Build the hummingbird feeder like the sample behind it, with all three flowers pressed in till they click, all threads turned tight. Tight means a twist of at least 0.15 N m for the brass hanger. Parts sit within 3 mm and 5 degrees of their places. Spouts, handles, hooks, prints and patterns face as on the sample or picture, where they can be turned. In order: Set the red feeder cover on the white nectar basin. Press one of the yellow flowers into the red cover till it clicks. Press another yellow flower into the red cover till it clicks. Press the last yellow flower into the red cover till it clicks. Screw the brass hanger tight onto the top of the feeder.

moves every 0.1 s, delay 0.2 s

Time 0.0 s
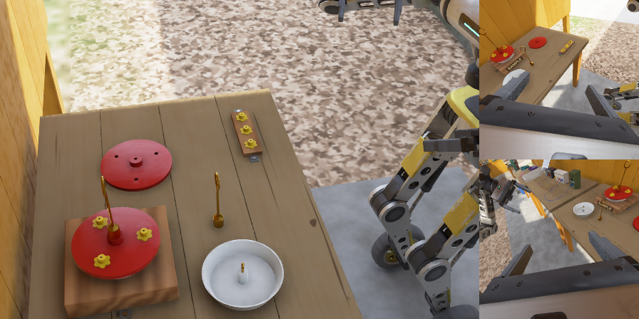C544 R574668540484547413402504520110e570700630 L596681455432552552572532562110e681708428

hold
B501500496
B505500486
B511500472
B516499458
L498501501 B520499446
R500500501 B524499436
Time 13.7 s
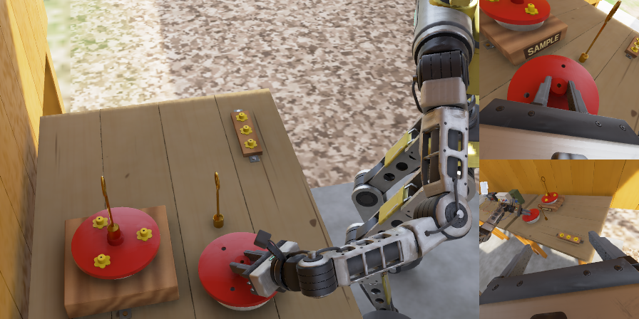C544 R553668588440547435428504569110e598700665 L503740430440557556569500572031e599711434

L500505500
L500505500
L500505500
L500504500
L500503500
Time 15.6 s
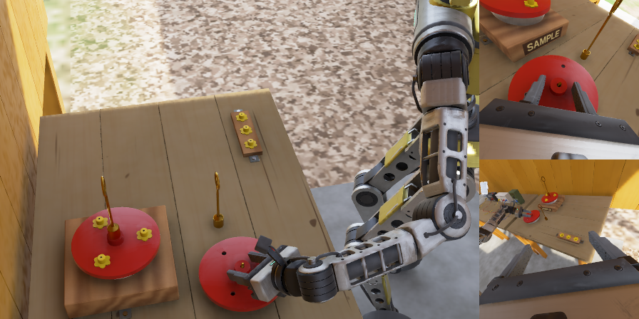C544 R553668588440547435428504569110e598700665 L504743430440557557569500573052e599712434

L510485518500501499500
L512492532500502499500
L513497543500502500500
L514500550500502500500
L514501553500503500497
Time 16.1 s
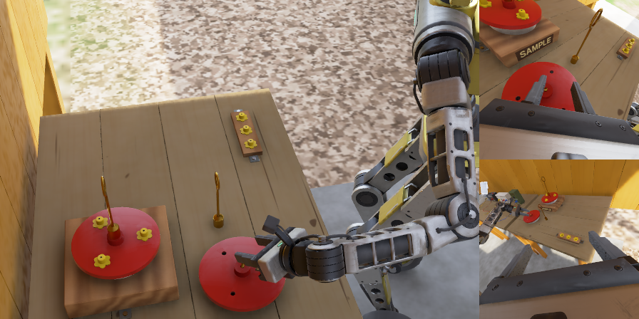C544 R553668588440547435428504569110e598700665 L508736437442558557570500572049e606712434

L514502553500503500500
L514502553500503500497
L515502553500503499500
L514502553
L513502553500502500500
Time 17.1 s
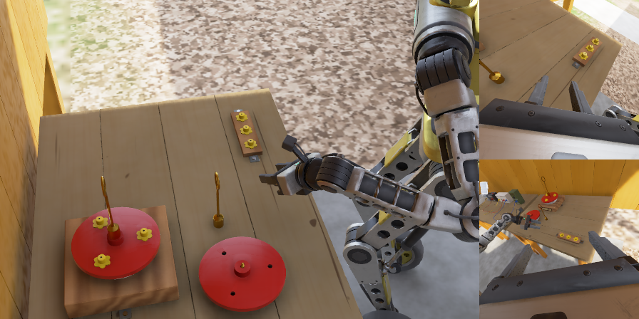C544 R553668588440547435428504569110e598700665 L520737492447559561575500566042e618719439

L486502552e456513512
L485502552500502500500e456518520
L485502552500502500500e458521529
L485502552500503500497e460522536
L485502552500503499500
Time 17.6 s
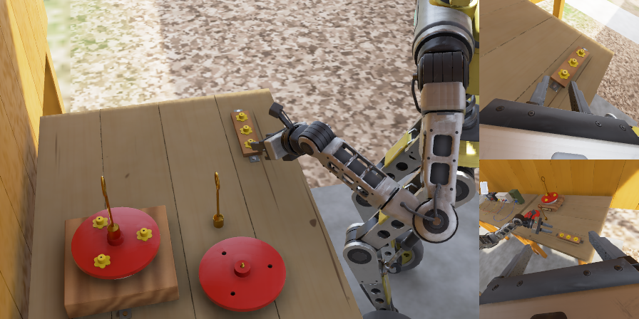C544 R553668588440547435428504569110e598700665 L515738520450560563578500562039e598725444

L485502552499502499500
L486502547499502500500
L489501540
L492501527500501500500
L495501516
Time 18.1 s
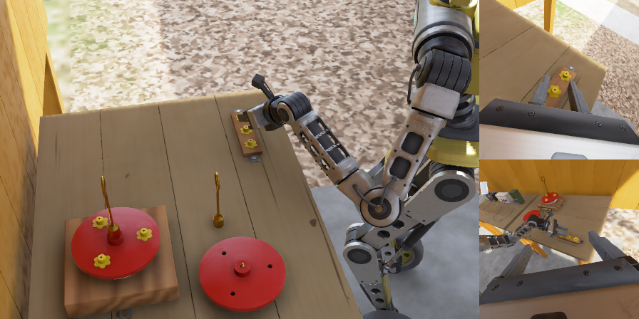C544 R553668588440547435428504569110e598700665 L507739547453561564581500559036e578735464

L498501507
L499500504
hold
L500500500500501500500
hold
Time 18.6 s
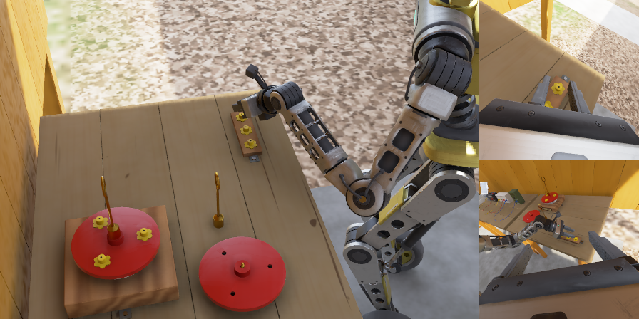C544 R553668588440547435428504569110e598700665 L504739556454561565581500558036e574736472

hold
hold
L500503502
L500507503500500500492
L500513505
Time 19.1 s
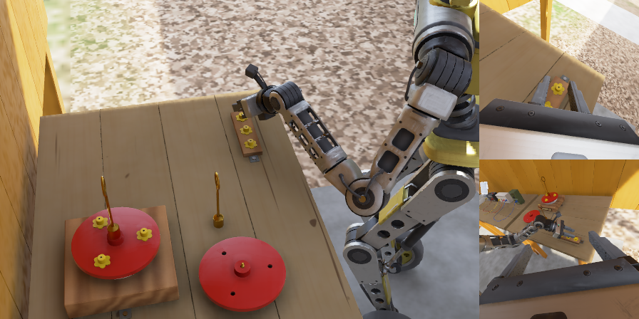C544 R553668588440547435428504569110e598701665 L504739556454560565582500558036e574736471

L499517506
L498518506
L498516505
L499512503
L499507501
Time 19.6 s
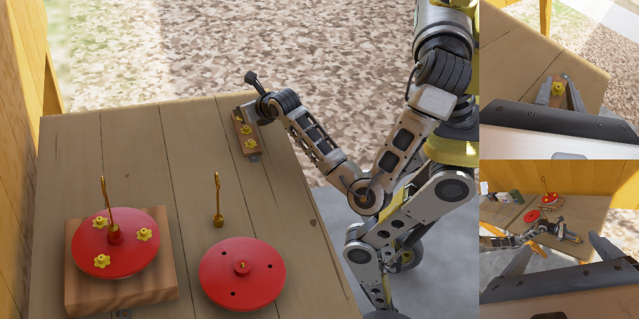C544 R553668588440547435428504569110e598700665 L504748559454561565582500557028e576738474

L500503500
hold
hold
L500500500500500500472
hold
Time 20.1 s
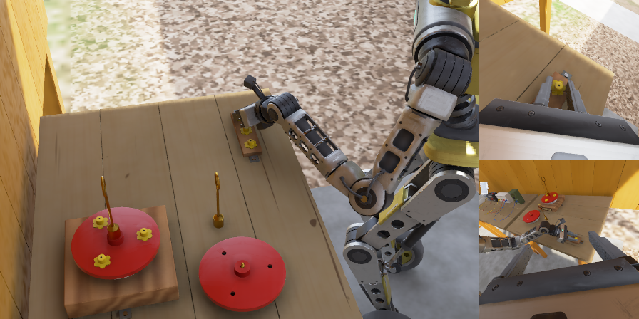C544 R553668588440547435428504569110e598700665 L504750559454561565582500557028e576738474

hold
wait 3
L500498500
L500495500
L499490500
L500487499
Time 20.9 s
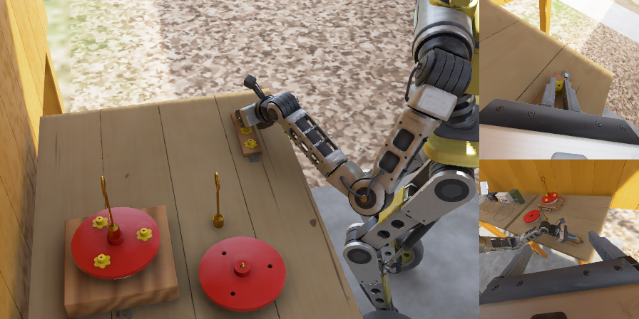C544 R553668588440547435428504569110e598701665 L504749559454561565582500557014e576738474

L500485496500499500500
L499484491500497499500
L498486479500495500500
L498490467500492500500
L498495455500490500500
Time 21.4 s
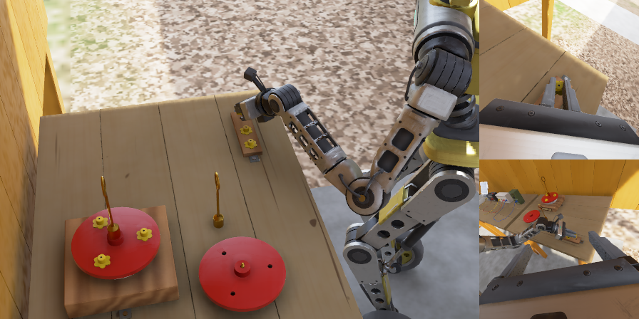C544 R553668588440547435428504569110e598701665 L503742557453561564580500560014e574737473

L497497448500488500500e523495472
L496497444500487500500e525494472
L496497444500487500500
L496497444500487500500
L497498443500487500500
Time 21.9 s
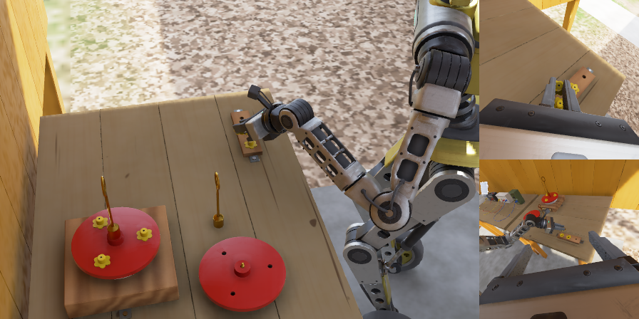C544 R553668588440547435428504569110e598701665 L502739528439560552565500576014e587733457

L497498443500487500500
L497497443499487500500
L496497443499486500500
L497498443500486500500
L497498443500487500500
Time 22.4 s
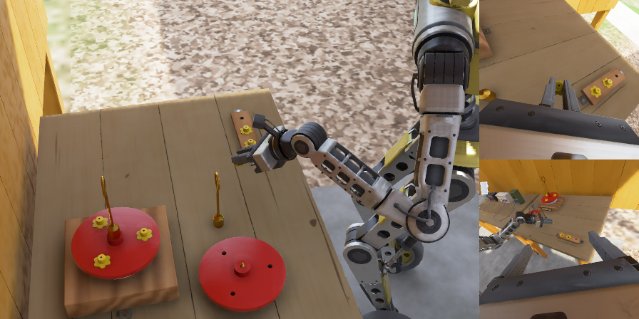C544 R553668588440547435428504569110e598701665 L501737500430561538547500588014e598728447

L497497443500487500500
L497497443499487500500
L498498443499487499500
L498498443500486499500
L498497443500486500500
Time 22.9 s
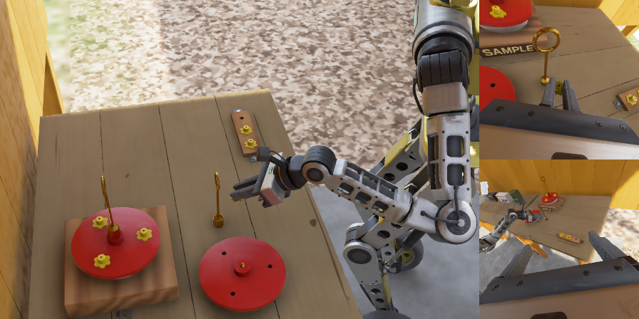C544 R553668588440547435428504569110e598701665 L500736467423561518522500597014e609724443

L498497443500487500500
L498497444500487500500
L498498448499488500500
L499498456499490500500
L499498470500493500500
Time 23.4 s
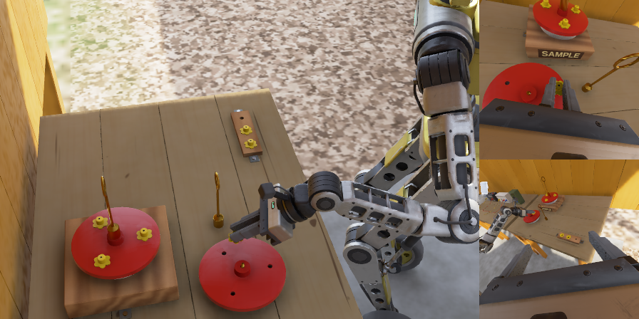C544 R553668588440547435428504569110e598701665 L499735440421561501501499600014e611723442

L500499483500496500500
L500500491499498500500
L500500496499499500500
L500500499500499500500
hold
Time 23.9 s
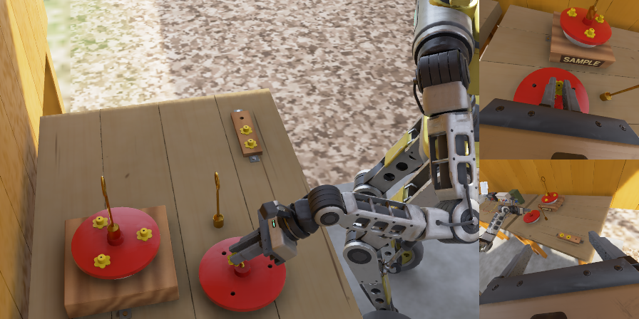C544 R553668588440547435428504569110e598701665 L499734428421561493492500600014e611722441

hold
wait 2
L499500496
L499502490
L498504482
L498507477
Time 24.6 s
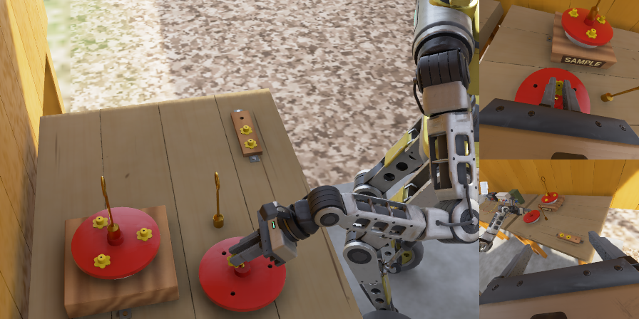C544 R553668588440547435428504569110e598700665 L499734427421561493491500600014e611722441

L498509476
L498510480
L498508487
L499506493
L500506497
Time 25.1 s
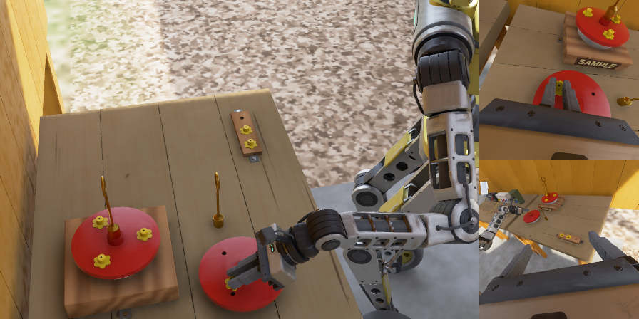C544 R553668588440547435428504569110e598701665 L498738416421561493491500600014e609721440

L500508500
L500509500
L500508500500501500500
L500505500
hold
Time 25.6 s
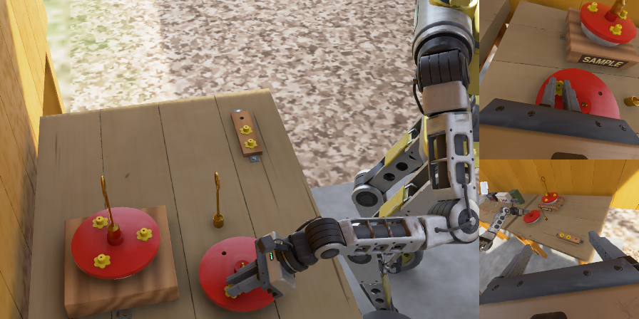C544 R553668588440547435428504569110e598701665 L498742415421561493491500600014e609721440

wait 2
L500501500
L500503500
L500506500
L501508500
L501510500
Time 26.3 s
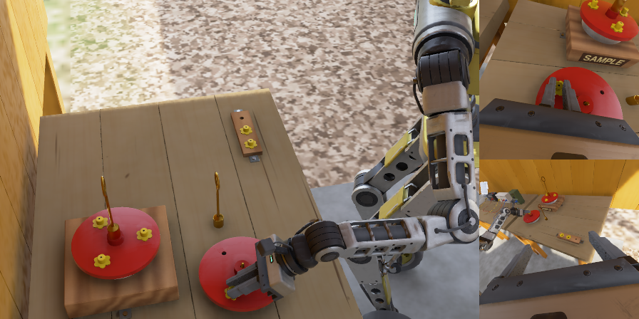C544 R553668588440547435428504569110e598700665 L498744415421561494492500600014e609722440

L501511500
L501512500
hold
hold
L500509500
L500506500
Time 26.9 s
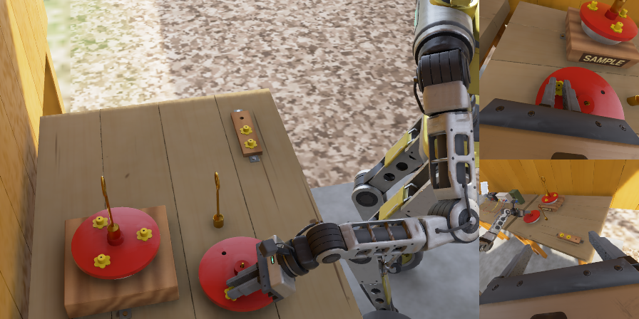C544 R553668588440546435428504569110e598701665 L498744415420559493492500600014e610723441

L500504500
L500502500500500498520
L500501500500500499500
L500500500
hold
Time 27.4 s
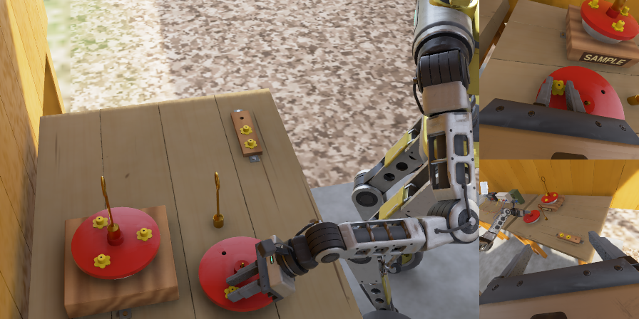C544 R553668588440547435428504569110e598701665 L498744415421561493492500600034e609722441

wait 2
L501497500
L502494501
L503488502
L504484504500501500500
L505483514500503500500
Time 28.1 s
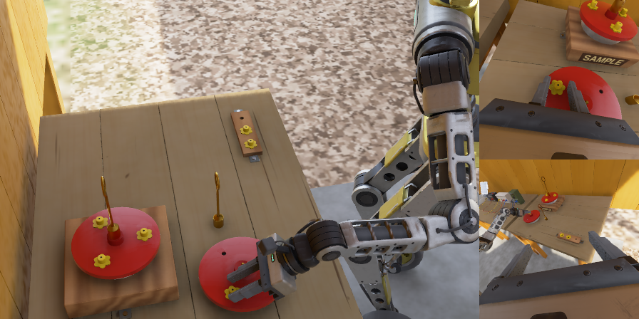C544 R553668588440547435428504569110e598700665 L499742415421561493492500600034e610722440

L506486525500505500500
L505492538500508500500
L504498549500510500500
L503501555501512500500
L503502557500513500500
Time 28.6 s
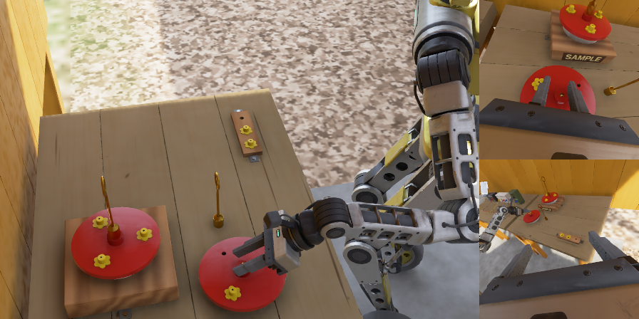C544 R553668588440547435428504569110e598700665 L501736428420561500501500600034e613721440

L503502558500513500500
L503502558500513499500
L504502558500512500500
L504502558500512500500
L504502558501513500500
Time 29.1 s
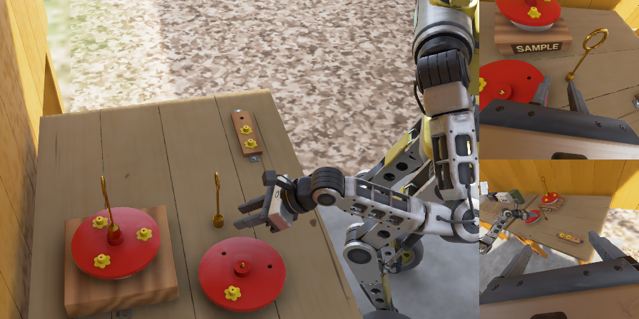C544 R553668588440547435428504569110e598700665 L502736458423561518523501597034e614724442

L504502557501513500500
L504502557500513500500
L504502557500513500500
L504502557500512499500
L505502557500512499500
